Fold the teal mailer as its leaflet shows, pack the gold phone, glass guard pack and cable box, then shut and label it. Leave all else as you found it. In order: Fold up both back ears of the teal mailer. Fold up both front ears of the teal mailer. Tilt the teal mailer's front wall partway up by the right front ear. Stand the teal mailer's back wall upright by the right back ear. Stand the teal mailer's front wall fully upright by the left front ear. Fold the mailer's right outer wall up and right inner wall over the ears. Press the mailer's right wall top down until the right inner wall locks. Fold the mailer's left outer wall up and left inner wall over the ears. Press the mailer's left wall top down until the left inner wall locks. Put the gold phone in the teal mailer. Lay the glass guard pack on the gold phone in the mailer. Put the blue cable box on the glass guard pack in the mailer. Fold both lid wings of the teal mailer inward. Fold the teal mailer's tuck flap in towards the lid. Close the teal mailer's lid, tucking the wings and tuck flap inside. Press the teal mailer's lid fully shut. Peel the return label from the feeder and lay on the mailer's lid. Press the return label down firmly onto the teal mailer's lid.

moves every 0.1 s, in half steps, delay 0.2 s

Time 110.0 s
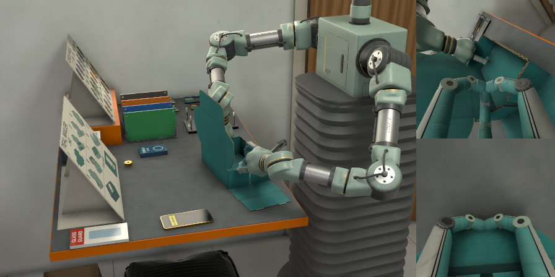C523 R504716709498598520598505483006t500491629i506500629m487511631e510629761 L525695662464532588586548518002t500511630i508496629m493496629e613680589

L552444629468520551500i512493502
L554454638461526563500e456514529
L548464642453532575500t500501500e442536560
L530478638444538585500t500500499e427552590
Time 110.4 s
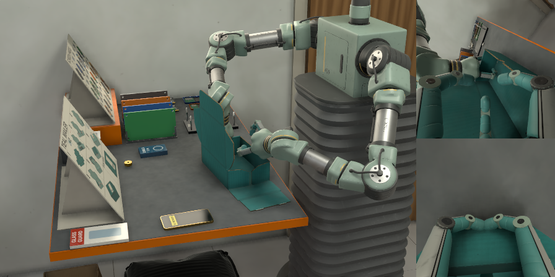C523 R504716709497598519598506483006t500491629i506500629m487511631e510629761 L532686680465537586572570500047t500532634i527485633m473484632e609680591

L509490631439544591500e405538593
L486500619436548594500e387506581
L470510610434552593500e373474563
L461518601433556590500e370452555
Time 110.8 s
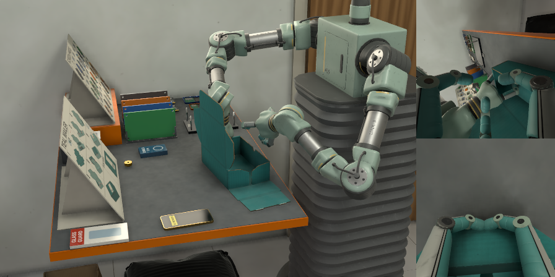C523 R504716709497598519598506483006t500491629i506500629m487511631e510629761 L535684702464547581527588461048t500532633i528484633m473484632e595686604

L458526593432560588500e371436552
L462530579433564586500e377418544
L469536563432566583500e389410538
L478532543443556569500
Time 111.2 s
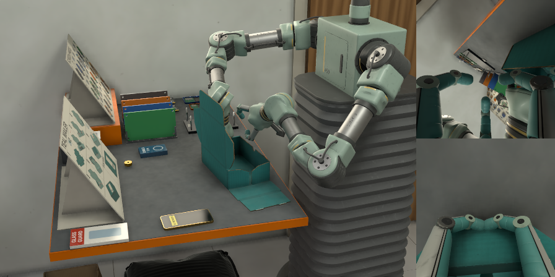C523 R504716709498598519598506483006t500491629i506500629m487511631e510628761 L528688718463557573468566432048t500532633i528484633m473484632e574677613

L488520523463536543500
hold
hold
L503498499
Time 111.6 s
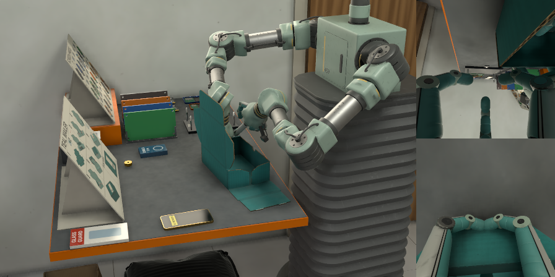C523 R504716709498598519598506483006t500491629i506500629m487511631e510628761 L525693723462564567436534431048t500532633i528484633m473484632e564668616

hold
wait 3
L502498496
hold
hold
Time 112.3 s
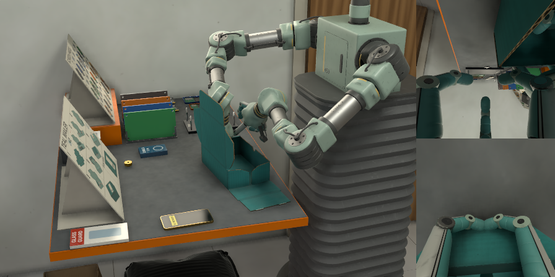C523 R504716709498598519598506483006t500491629i506500629m487511631e510628761 L525693723462564567435533432048t500532633i528484633m473484632e564667617

hold
L502508501
L502518501
L502522501
L501518498
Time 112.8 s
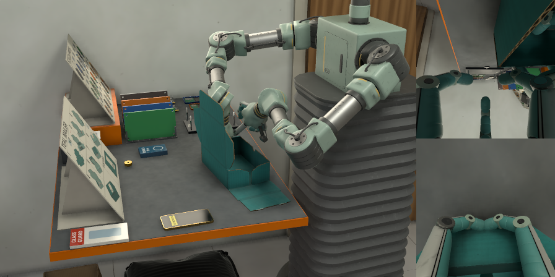C523 R504716709498598519598506483006t500491629i506500629m487511631e510628761 L525693723462564567435533432048t500532633i528484633m473484632e564668617

L501520498
L501528498
L503534499
L502540501
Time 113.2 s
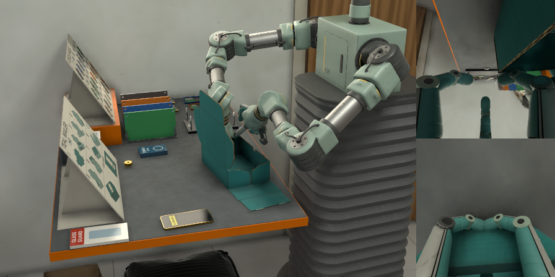C523 R504716709497598519598506483006t500491629i506500629m487511631e510628761 L525695723461563567434532432047t500531632i528484633m473484632e565669617

L504540502
Lt500505503
Lt500506504
Lt500508504
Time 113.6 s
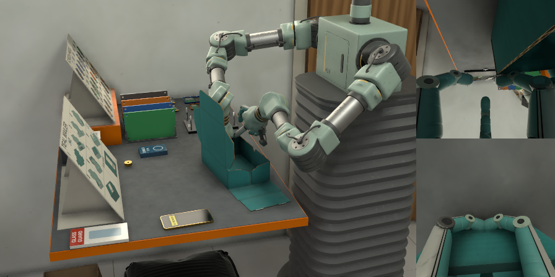C523 R504716709497598519598506483006t500491629i506500629m487511631e510629761 L525696722458563566433528431045t500528630i528484633m473484633e566670617

hold
Lt500509505
Lt500510505
Lt500511505
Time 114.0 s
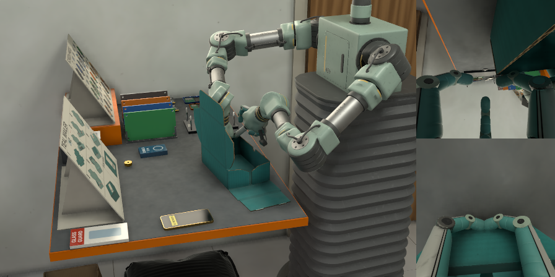C523 R504716709497598519598506483006t500491629i506500629m487511631e510629761 L525696722458563565433527431045t500528630i528484633m473484632e565670617

R504512502504498500500t500508495i490496491m513490491 L504536502
R506504501500496496500t500501500i499500500m501500500 L500536500t500510504
R507498499497494492500t500498500i501501500m499501500
R506496496491496491500t500497500i502502500m498502500
R506492496488498492500t500500499i500501500m499501500 Lt500509504
R504488495485498493500t500499500i501502500m498501500
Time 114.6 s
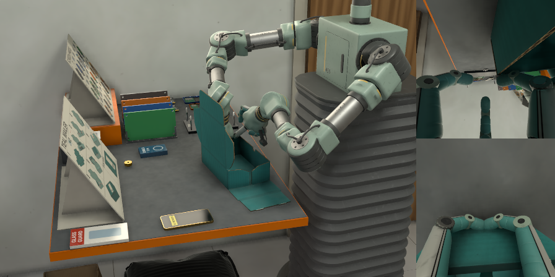C523 R505716709500598518599503485008t500489630i508500630m486511631e510629763 L525696723458564565433527431046t500529630i528484633m473484632e565670617

R502484496485498493500t500493501i509508501m495502501
R502480496489500495500t500491502i512511502m496500501
R501482498493500497500t500491501i511511502m499498501 L502532501
Rt500494501i508509502
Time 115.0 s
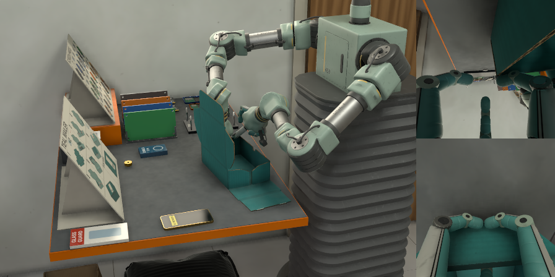C523 R505715709503599511599498485015t500485631i511502630m484513631e510629767 L525696722458564565434527430046t500529630i528484633m473484632e566670617

Rt500496501i501502501m501498501
R499498502t500501500i498498500m500499500
Rt500503500i497497500 Lt500509504
Ri497498500
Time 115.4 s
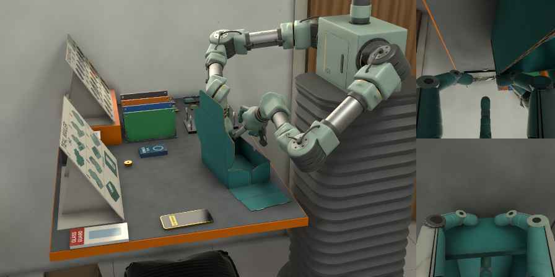C523 R506713708505600508599496486031t500475633i521513633m482511633e510629769 L525696722458563565433528431046t500529630i528484633m473484632e566670617

hold
Rt500502499i497498499m503498499
R497500503t500504498i495497497m505497497
Rt500503498i496498497m503498498
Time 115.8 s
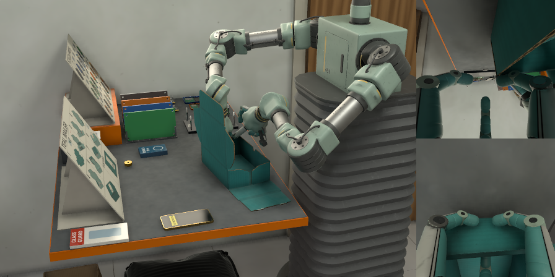C523 R506713708505600508599496486026t500478633i519511633m482510632e510629769 L525696722458563565433528431046t500529630i528484633m473484633e566670617

Ri498499499m502499500 Lt500508504
R499500502t500500501m499501501
Rt500500501
hold
Rm499500500
R499500502t500501500i498500500m502498500
R497500501498498499500t500504498i495497497m506496497
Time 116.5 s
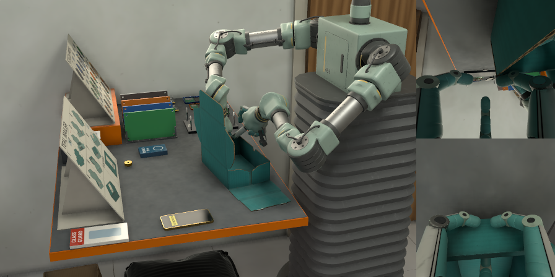C523 R505713709505600508599496486020t500481632i516509631m485509631e510629769 L525696722458563565433528431045t500528630i528484633m473484633e566670617

R495502502496498498500t500508496i490495494m511494494 L502526501e509506495
R495502502495498498500t500509495i489494493m511494493 L501498503e495492496
R495502502494498499500t500509495i488495493m512493491 L501470494504496486500t500502504i496502500m503502500e484474491
Rt500510494i488496493m515490488 L500454456498490475500t500499502m504503500
Rt500511493i487497492m517487485 L501446410492482464500i496502500
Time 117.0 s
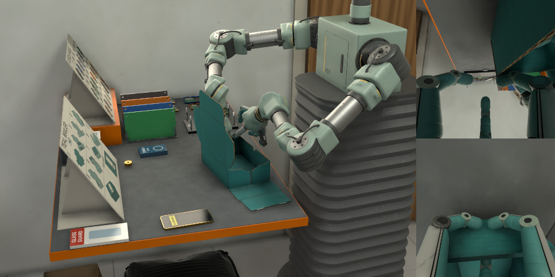C523 R505713709506600506599495487011t500486630i511504628m488508630e510629770 L525696722460564565434529431046t500530631i528484633m473484632e564668617

R504500502500500500500t500512491i486497490m519485482 L505456371485478456500t500495499i496502500m504502500
Rt500513490i485497489m521483479 L507466354479474453500t500494500i496502500m504502500e511412413
Rt500514489i484497488m523483477 L505472347477472454500t500495498i494504497m507504497e518412416
R504500500i484499489 L505472347475472454500t500498500i498501500m502501500e520408421
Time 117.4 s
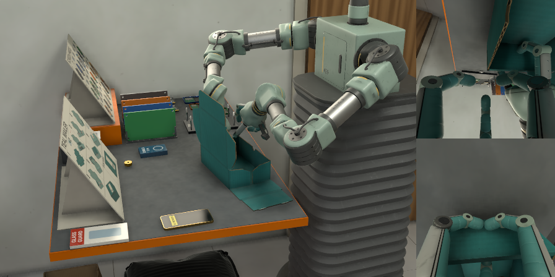C523 R504714709505600504599495487008t500487630i508501627m488509630e511629771 L525690708467575558448537423037t500527633i523487633m477487632e563657606

Ri485500490m522483477 L503474348474470455500t500496497i492504496m507504496
Ri485501490 L503478357474470460500t500489494i485509490m515508490
L503484396480478471500t500499499i498501499m502501499
Lt500504503i507496504m494496504
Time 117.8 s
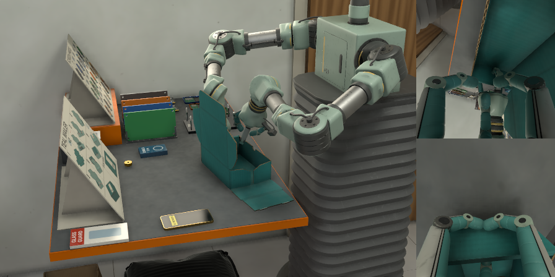C523 R504713709506600504599495487007t500488630i507500627m487509630e511629771 L525686683480588542471536411023t500521631i516490630m484491630e567643594

L503496479i510494507
Ri485503491m522482477 L502498496m494497504
hold
hold
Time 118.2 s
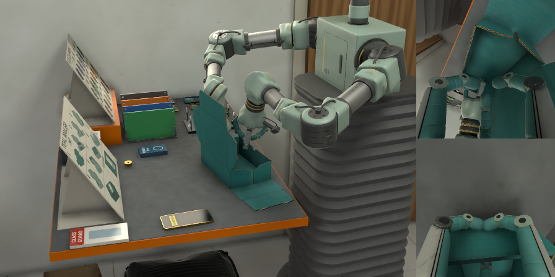C523 R504713709506600504599495487007t500488630i507500627m487509630e511629771 L526685672486593535481532407027t500522632i519489632m482489631e569639591

Ri485504491m521481476
hold
Ri485505492
L501498503
hold
Ri485507493m521480475
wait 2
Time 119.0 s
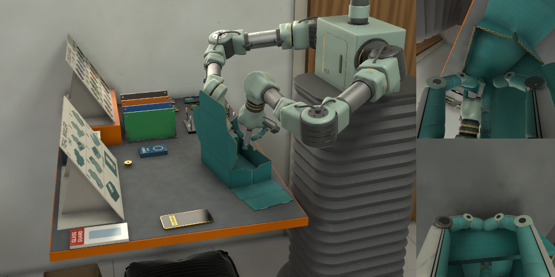C523 R504713709506600504599495487007t500488630i507500627m487509630e511629771 L526685672486593535481532407029t500523632i520488633m481489633e569639591

R496500498500504500500i485508494m521479475
R492500494500508500500
R484500491500512500500i485509494m521479474
R480500487502514501500 L502502495499498497500
R476500485502516501500i485510495 L500514456496490494500
R476500485502516501500 L500528412494480489500
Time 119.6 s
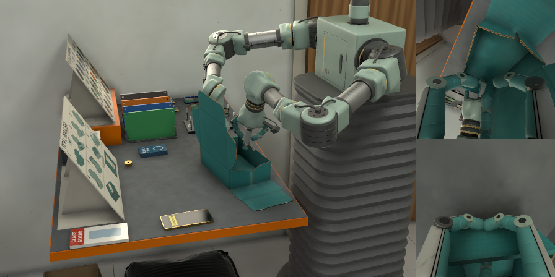C523 R503713708506600504598494483007t500489630i508500627m487509631e511630770 L526685672486593535481532407029t500523632i520488633m481489633e569639591

R478500486500516500500i485511495m520477473 L500542379493474486500
R482500487499514502500 L500550364491472485500
R486500492 L500554364490472484500
L500556364490470484500
